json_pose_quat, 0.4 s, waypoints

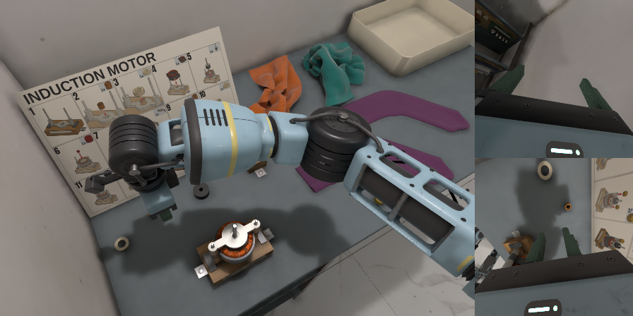R 588 -406 919, 0 1 -100, 60 -80 -1, 34. L 172 196 652, 63 -16 -76, 18 98 -6, 110. Base. Camera 400 -170 1507, 8 -54 -84, -99 -15 0
{"right": {"position": [0.588, -0.406, 0.919], "rotation": [0.005, -0.948, -0.317, 0.000], "gripper": 0.034}, "left": {"position": [0.172, 0.196, 0.652], "rotation": [0.340, 0.075, 0.936, -0.057], "gripper": 0.110}, "base": [0.000, 0.000, 0.000]}

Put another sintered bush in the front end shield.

{"right": {"position": [0.638, -0.420, 0.870], "rotation": [0.002, -0.950, -0.313, -0.002]}, "left": {"position": [0.172, 0.197, 0.652]}}
